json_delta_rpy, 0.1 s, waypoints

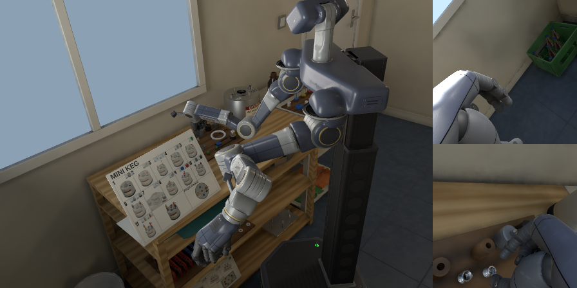R 516 -522 51, -1 -3 -100, -18 -98 4, 12, tips 15 28 124, 15 67 126, 6 44 74, -10 40 66, -21 40 59. L 445 502 257, 0 0 -100, -95 -33 0, 45, tips 15 -17 124, 24 -76 126, 7 -77 125, -10 -40 66, -21 -39 60. Base. Camera 406 1125 979, 1 -85 -52, -100 4 -8

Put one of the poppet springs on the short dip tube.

{"right": {"position": {"x": 0.8, "y": 1.6, "z": -22.0}, "grip": 0.12, "thumb": {"thumb_x": -0.4, "thumb_y": -0.4, "thumb_z": 0.0}, "index": {"index_x": -0.1, "index_y": -0.2, "index_z": -0.1}, "middle": {"middle_x": -0.1, "middle_y": -0.4, "middle_z": -0.6}, "ring": {"ring_x": -0.1, "ring_y": 0.0, "ring_z": -0.3}, "little": {"little_x": -0.6, "little_y": 0.1, "little_z": -0.5}}, "left": {"position": {"x": 0.5, "y": -0.2, "z": -0.1}, "grip": 0.47, "thumb": {"thumb_x": 0.1, "thumb_y": -0.1, "thumb_z": 0.0}, "index": {"index_x": -0.1, "index_y": 0.3, "index_z": 0.0}, "ring": {"ring_x": -0.1, "ring_y": -0.1, "ring_z": -0.7}, "little": {"little_x": 0.3, "little_y": 0.0, "little_z": 0.1}}, "base": {"forward": 0.0, "left": -0.3, "turn_left": 0.1}}
